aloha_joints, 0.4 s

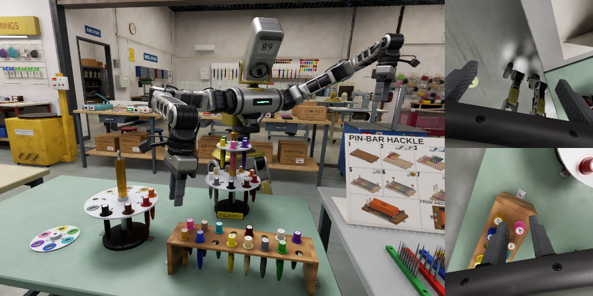R joints 106 73 -113 70 -90 85 -90, 435 -569 192, -1 -12 -99, -100 6 1, 29. L joints 130 40 -109 69 -65 107 -139, 490 290 440, 1 0 -100, 23 -97 0, 110. Torso joints 411. Base. Camera 966 -772 477, -81 52 -26, 54 84 2
[2.267, 0.698, -1.909, 1.199, -1.133, 1.875, -2.432, 1.00, 1.842, 1.274, -1.964, 1.218, -1.575, 1.477, -1.578, 0.27, 0.411, 0.000, 0.000, 0.000]

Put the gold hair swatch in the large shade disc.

[2.266, 0.698, -1.909, 1.198, -1.132, 1.875, -2.432, 1.00, 1.641, 1.070, -1.915, 0.836, -1.352, 1.386, -1.505, 0.27, 0.411, 0.000, 0.000, 0.000]
